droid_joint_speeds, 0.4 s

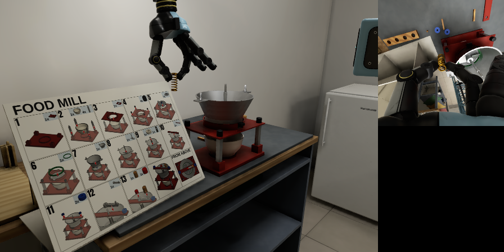R joints -30 42 -42 110 37 51 91, 648 -13 293, -13 3 -99, -55 -83 5, 15, tips 0 -18 175, 30 122 160, 0 20 177, -30 123 159. Torso joints 687. Base. Camera 174 722 393, 47 -83 -29, -87 -50 0

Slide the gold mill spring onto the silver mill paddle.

[-0.03, -0.33, -0.24, 0.48, -0.02, -0.11, 0.16, 1.00, 0.000, 0.000, 0.000, 0.000, 0.000, 0.000, 0.000, 0.000, 0.000, 0.000, 0.000, 0.000, 0.000, 0.000, 0.000, 0.000]
